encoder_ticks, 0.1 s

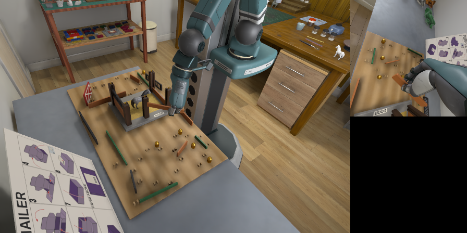R joints 75 20 115 24 -40, 176 -467 161, -41 3 -91, 70 -63 -34, 0, tips 15 39 124, 24 55 126, 7 55 125. Torso joints 607. Base. Camera 608 -787 653, -56 43 -70, 56 82 6
2900,2276,3355,2318,1592,0,15,39,124,24,55,126,7,55,125,607,0,0,2048

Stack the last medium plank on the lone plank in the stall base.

2983,2178,3462,2250,1692,0,17,58,116,21,44,121,6,45,120,607,0,0,2048
